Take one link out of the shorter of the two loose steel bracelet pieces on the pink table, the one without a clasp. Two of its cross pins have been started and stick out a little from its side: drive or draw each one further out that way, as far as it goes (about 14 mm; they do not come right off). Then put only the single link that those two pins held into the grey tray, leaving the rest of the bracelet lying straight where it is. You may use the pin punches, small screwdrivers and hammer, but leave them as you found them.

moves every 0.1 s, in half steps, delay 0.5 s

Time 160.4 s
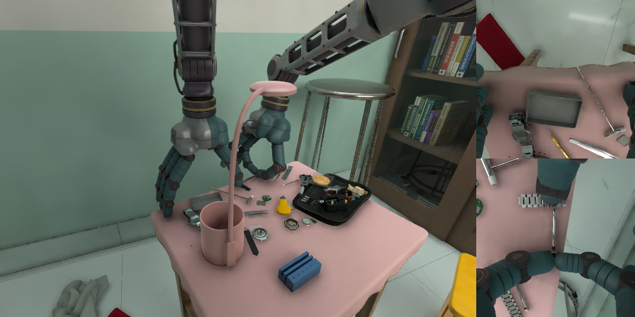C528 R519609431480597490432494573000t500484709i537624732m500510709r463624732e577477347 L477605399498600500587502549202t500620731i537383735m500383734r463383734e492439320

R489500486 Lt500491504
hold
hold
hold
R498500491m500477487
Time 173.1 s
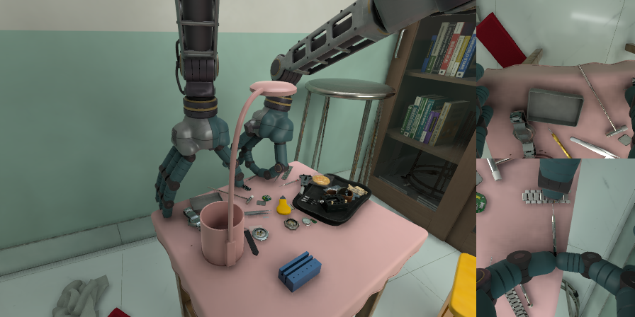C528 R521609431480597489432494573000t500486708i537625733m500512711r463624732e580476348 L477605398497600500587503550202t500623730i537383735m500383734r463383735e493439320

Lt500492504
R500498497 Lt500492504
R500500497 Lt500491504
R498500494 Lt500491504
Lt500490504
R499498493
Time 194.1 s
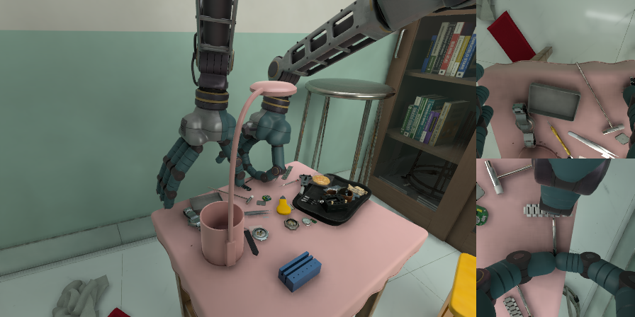C528 R518610428479597488432494573000t500486707i537649718m500510710r463648719e582474349 L478601399488599493586513550202t500620732i537383735m500383734r463383735e501440321

R502496496t500509495i500497502m500485491r500497502
Ri500497502r500497502
Lt500499500
Rt500510494i500497502m500483490r500497502
R503482495
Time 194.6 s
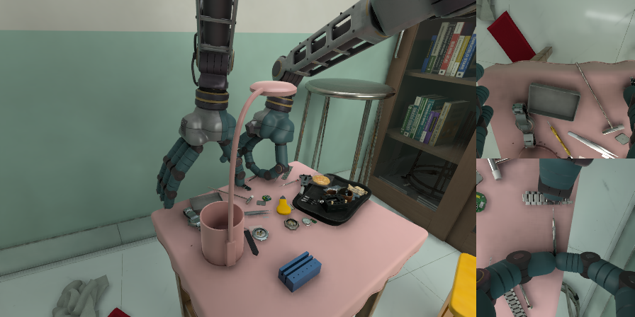C528 R521610431478597488432494573000t500486707i537645722m500510710r463645721e579477347 L478601399488599493586513550202t500620732i537383735m500383734r463383735e501440321

R505466496i500497502m500482489r500497502 L500498497t500498501
R507452499 L500496497
R504450499t500511493i500497502m500481488r500497501 L500494497
R503464488500508503500t500512493i500496502r500497501e543476512 Lt500498501
R500480472500518503500m500480487r500497502e566474512 L500494497t500498501
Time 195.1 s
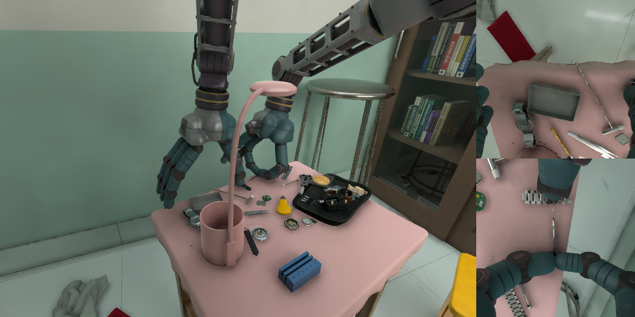C528 R521609431478597488432494573000t500486707i537641724m500510710r463641724e578478347 L479601399488599493586513550202t500620731i537383735m500383734r463383735e501440321

R500488462501522504500t500513492r500497502e573470511 L500494497
R499486454501526507500i500498501m500478486r500497502e570462511 L499494498
R500484449501532507500e567456507 L499492498
R499486442501534507500t500514491i500497501m500477485r500497501e558452505 L500488497
R498488437499536508500 L500480497t500501500
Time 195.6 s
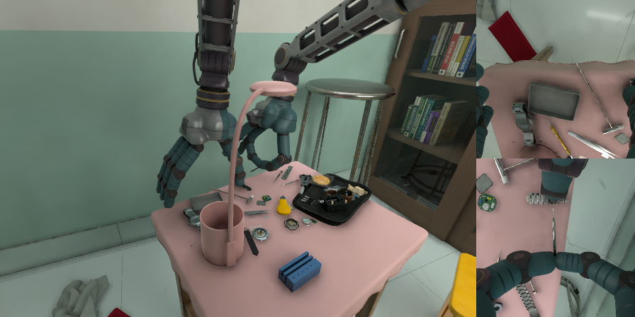C528 R522601430478597490435493576000t500486707i537636727m500510711r463636726e591466353 L479601399488599493586514550202t500619732i537383735m500383734r463383735e502440321

R498488437498536507500i500497501m500476484r500497501 L499472498t500502499
R500488439498536507500 L499470498
R497488441499534506500t500515490i500497502m500475483r500497501 L494464492
R497488441498534504500 L485452481
R496490447497530503500t500516490i500497502m500474482r500497502 L481448479
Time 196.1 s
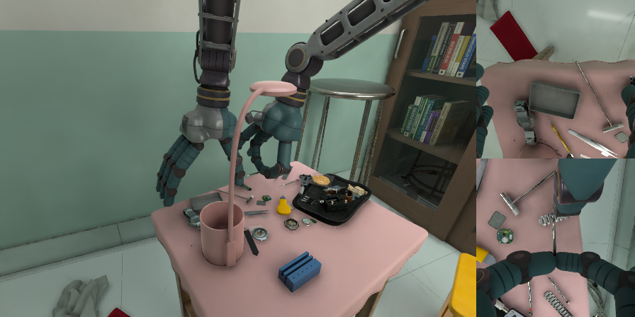C528 R522599418472596500460488591000t500486707i537632728m500510711r463632729e611450356 L479599399487599492585515550202t500618733i537383735m500383734r463383735e502439321

R499492460498520501500 L485460484
R499496470497514500500t500517489i500497501m500473481r500497502e451472496 L490474488
R498496476497512500500e449478494 L491478489
R497498471499512498500e423474490 L491476489
R497496471500512500500e397468480 L490474490
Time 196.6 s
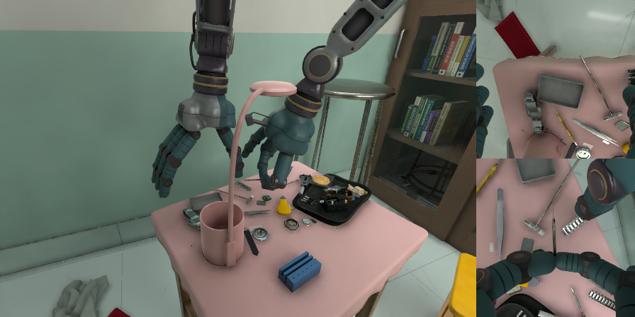C528 R522597403468594512494485599000t500486707i537629730m500510711r463628730e608428357 L476590397487599493586515550202t500619732i537383735m500383734r463383735e502429321

R498494466500514500500e379472471 L479476486
R499492467502518499500i500499500r500499500e383478466 L462476484
R501492466502520499500e397482464 L451474480
R497496464502518499500e408494466 L445474480
R491510451502512499500 L433466477
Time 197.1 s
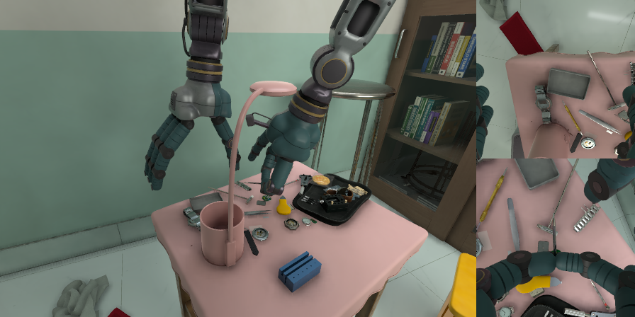C528 R521596396467593516509486599000t500486707i537625732m500510711r463626732e587413354 L474583394487599493585515550202t500619732i537383735m500383734r463383735e500420320

R482522440500504497500 L419462473
R480526434 L411456469
R482526440 L411456469
R490524462 L411456469
R495522484t500513491i500497501m500477485r500497501 L414458469
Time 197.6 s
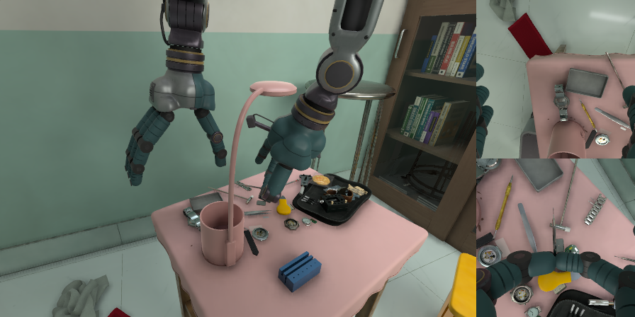C528 R521595388469592522525486596000t500486707i537624732m500510711r463624732e558406345 L463577390487599493586515550202t500619732i537383735m500383734r463383735e495413318

R497518497i500498501m500478485r500498501 L414458469
R500518497t500512492m500479486r500498501e498524504 L412458470
R502512499t500510494i500498501m500483490r500498501 L411458469
R502508499t500507495m500487492 L421462471
R502506499t500508495i500500501m500486492r500499500 L455474482
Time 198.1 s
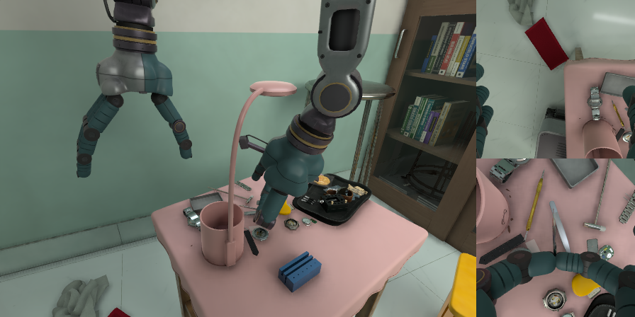C528 R517603375470593523526485595000t500486707i537624732m500510711r463624732e540411337 L439567382488599493586514550202t500619732i537383735m500383734r463383735e481403313

R502508499t500510494i500502500m500483490r500501500
R502510499t500512492i500502499m500480487
R502512499t500513491m500478485r500501500
Rt500515490i500501499m500475483 L501496502
Rt500517489m500473481
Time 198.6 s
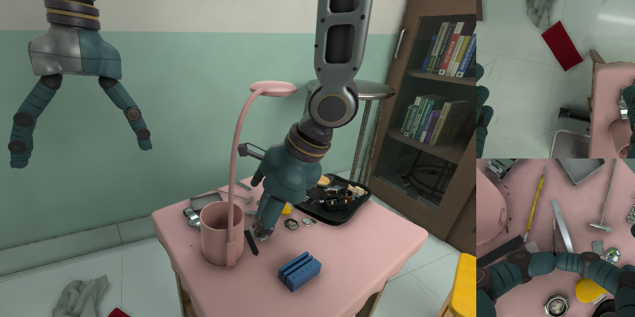C528 R517607375470593523525485596000t500486707i537621733m500510711r463622733e539416337 L417557375488599493586514550202t500619732i537383735m500383734r463383735e468396306

hold
R502506496
L502496499
Rt500516489m500474482
Rt500508495m500487492 L502496499
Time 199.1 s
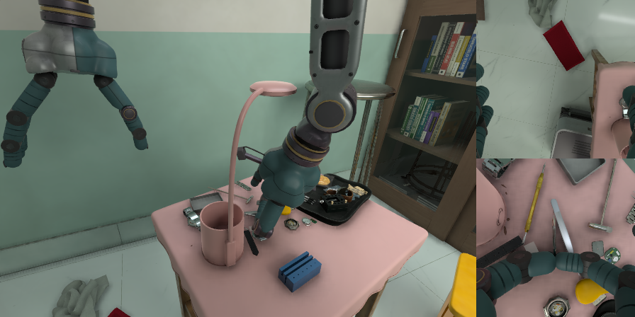C528 R517608375472592525526482595000t500486707i537623732m500510711r463622733e534418334 L416557374488599493585514550202t500619732i537383735m500383734r463383735e467396306

Rt500499500m500499500r500499500
Rm500501500r500499500
Rt500498500m500502500
R502506496t500497500m500503500
Rt500496500m500503500r500500501
Rt500494500i500518491m500505499r500515494
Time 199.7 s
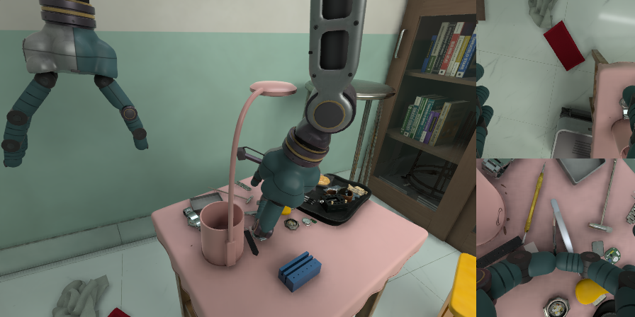C528 R517608375472592525525482595000t500486708i537624732m500510711r463623733e533418334 L417557374487599493585515550202t500619732i537383735m500383734r463383735e467396306

Rt500494500i500527485r500531483
Rt500494501i500526485r500527484
Ri500522484m500501500r500523484
Ri500515489r500515488
Rt500495503i500510492
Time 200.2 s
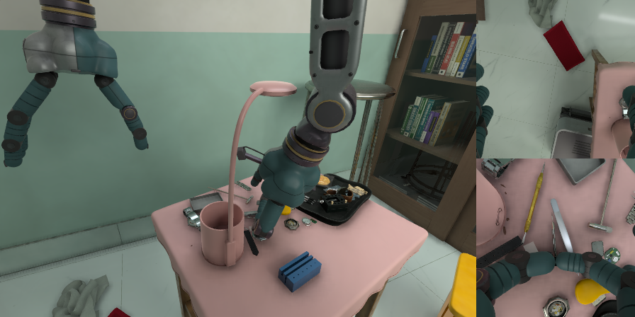C528 R517608376472593525525482595001t500484707i537624732m500513711r463622733e534418335 L417557374487599493585515550202t500619732i537383735m500383734r463383735e467396306

Ri500505496r500505495
Rt500496503i500502498 L502496499
Rt500496503
R502500496r500501499
R502486496t500497504
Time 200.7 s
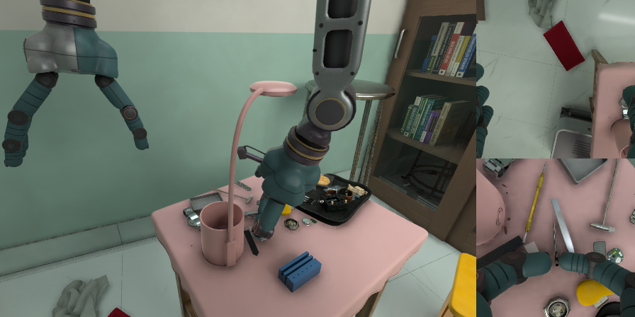C528 R517608375470593522525486596009t500480706i537659711m500517710r463659712e539417338 L417557375487599493585515550202t500619732i537383735m500383734r463383735e467396306

R502472496
R500462500t500501501
R503460503t500500498m500504500
R509466521494498499500t500498498m500506500e556474525
R516470539489496499500e599478546
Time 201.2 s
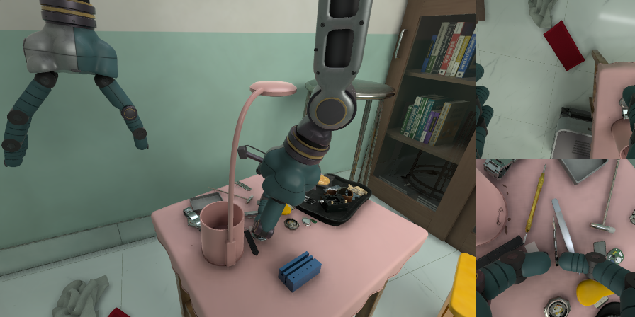C528 R517608375470593522525486596010t500478707i537664707m500517710r463664707e540417338 L417557374487599493585515550202t500619732i537383735m500383734r463383735e467395306

R522472549489496499500e638484561
R522474544492498499500e651498561
R518480532493498501500e653512554
R514480530493498501500
R514480530493498501500 L500496497
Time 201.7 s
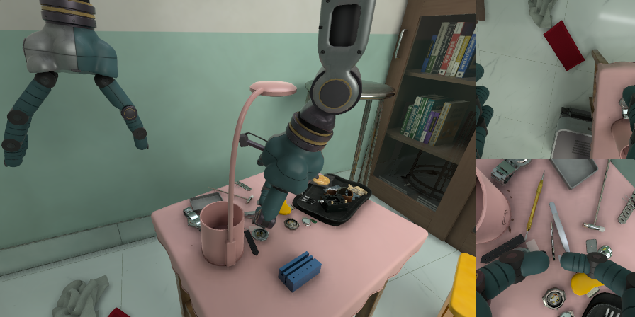C528 R518600376470593521525486596016t500476709i537664707m500520710r463664707e543409338 L417557374487599493585515550202t500619732i537383735m500383734r463383735e467396306

R512480531e653544531
R508484532494504499500e606546520
R491494533493516495500e529538510
R474504531491526492500e470532504
R468508531493530488500e439532500
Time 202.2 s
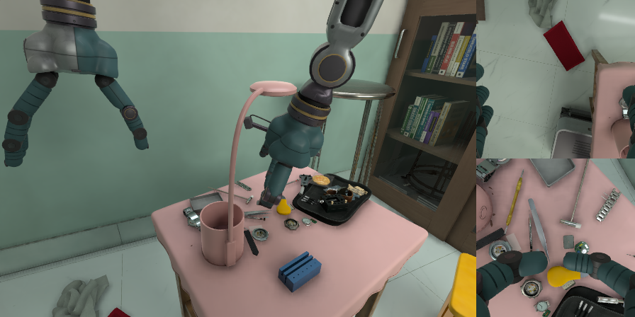C528 R522595386472595513522493597020t500474708i537664707m500523710r463664706e575407351 L417557375487599493585515550202t500619732i537383735m500383734r463383735e467395306

R468506533494532487500 L499498498
R469506535496532485500
R469506535496530485500 L500496497
R469506535496530485500
R468506536496530485500 L502496499
